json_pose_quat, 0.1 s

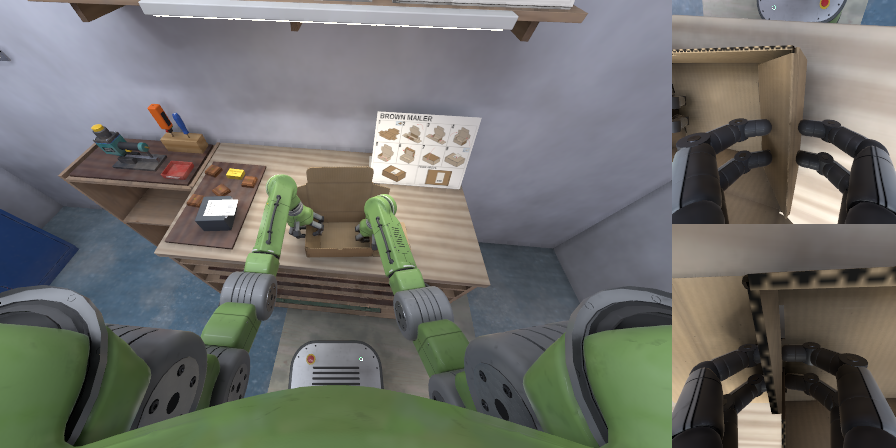R 534 -123 0, 19 1 -98, -1 100 0, 0, tips 19 -10 126, 18 4 126, -18 6 131, -18 -8 131. L 527 103 48, 0 -26 -97, -2 97 -26, 25, tips 19 21 130, 18 -20 129, -18 -20 129, -18 21 129. Base. Head 0 57. Camera 79 11 776, 56 -1 -83, 0 -100 1
{"right": {"position": [0.534, -0.123, 0.000], "rotation": [0.093, -0.005, 0.996, 0.003], "gripper": 0.000, "thumb": [0.019, -0.010, 0.126], "index": [0.018, 0.004, 0.126], "middle": [-0.018, 0.006, 0.131], "ring": [-0.018, -0.008, 0.131]}, "left": {"position": [0.527, 0.103, 0.048], "rotation": [0.001, -0.008, 0.991, -0.130], "gripper": 0.025, "thumb": [0.019, 0.021, 0.130], "index": [0.018, -0.020, 0.129], "middle": [-0.018, -0.020, 0.129], "ring": [-0.018, 0.021, 0.129]}, "base": [0.000, 0.000, 0.000], "head": [0.002, 0.995]}

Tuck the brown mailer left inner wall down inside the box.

{"right": {"position": [0.532, -0.122, -0.012], "rotation": [0.096, -0.005, 0.995, 0.005], "thumb": [0.019, -0.005, 0.126], "index": [0.018, -0.003, 0.125], "middle": [-0.018, -0.005, 0.124], "ring": [-0.018, 0.003, 0.124]}, "left": {"position": [0.527, 0.103, 0.042], "rotation": [0.001, -0.008, 0.995, -0.100], "gripper": 0.028, "thumb": [0.019, 0.022, 0.130], "index": [0.018, -0.023, 0.132], "middle": [-0.018, -0.024, 0.132], "ring": [-0.018, 0.023, 0.132]}, "head": [0.001, 0.993]}
